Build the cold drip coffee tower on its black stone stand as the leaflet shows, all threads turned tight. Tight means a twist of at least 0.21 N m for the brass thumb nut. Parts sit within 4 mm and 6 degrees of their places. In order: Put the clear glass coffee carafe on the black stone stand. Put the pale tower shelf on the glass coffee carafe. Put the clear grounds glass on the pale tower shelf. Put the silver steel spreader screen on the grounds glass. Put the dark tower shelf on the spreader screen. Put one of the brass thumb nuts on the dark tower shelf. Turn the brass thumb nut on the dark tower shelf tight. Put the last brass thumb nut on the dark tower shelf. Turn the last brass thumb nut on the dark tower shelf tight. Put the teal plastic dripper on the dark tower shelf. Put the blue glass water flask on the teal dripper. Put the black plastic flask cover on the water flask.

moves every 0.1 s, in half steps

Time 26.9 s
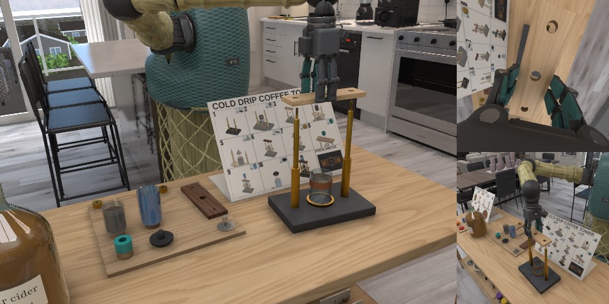C522 R550562483498600499529500404057e435503517

R502502504502500500500
R503504506
R504506504502500498500
R502504502502498498500
R500508502
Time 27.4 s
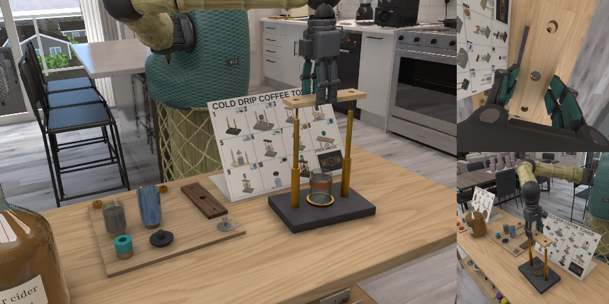C522 R551563484499600501530501405057e435504517

R500516502
R500522502
R500524500
R500522500
R502518502
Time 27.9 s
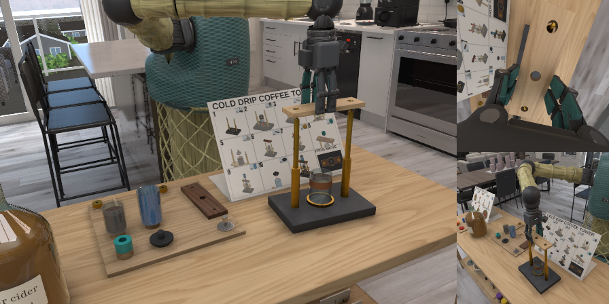C522 R551569484499600501530502405057e435506516

R502516502
R502514502
hold
R500500502
R500498502
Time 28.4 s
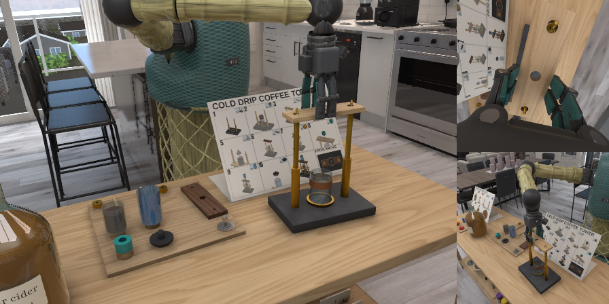C522 R551572484499600501530501405057e435507516

hold
R500502500
R500520500
R500542500
R498570500
